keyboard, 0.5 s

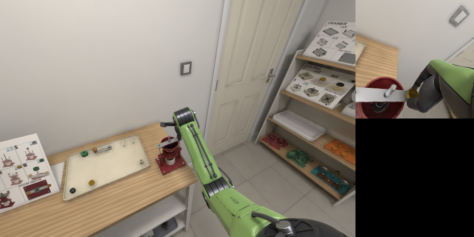R 8 531 550, 0 100 0, -1 0 100, 11, tips 15 28 124, 16 63 126, 7 45 69, -10 42 61. Base. Camera 1581, 0 61 80, 100 0 0

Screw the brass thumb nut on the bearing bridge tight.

> thumb -15 1 0 index 13 0 0
